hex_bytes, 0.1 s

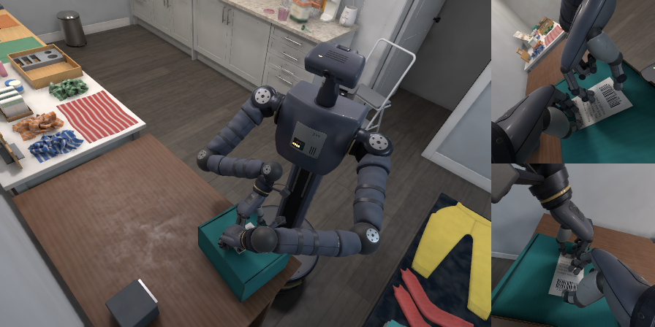R 118 892 559, 17 94 -29, -88 1 -48, 38, tips 15 19 125, 24 72 125, 7 72 125, -10 40 66, -21 39 60. L 67 903 496, 0 100 0, 70 -1 -71, 13, tips 15 -32 124, 21 -61 125, 4 -61 125, -13 -62 122, -27 -64 109. Base. Camera 1057, 8 71 70, 99 -11 0

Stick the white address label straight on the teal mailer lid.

80A822819810803805A86800800800800800800800800800800800800800800800800800800800800800DE7800800800800800800800800800800800800800800800800800800
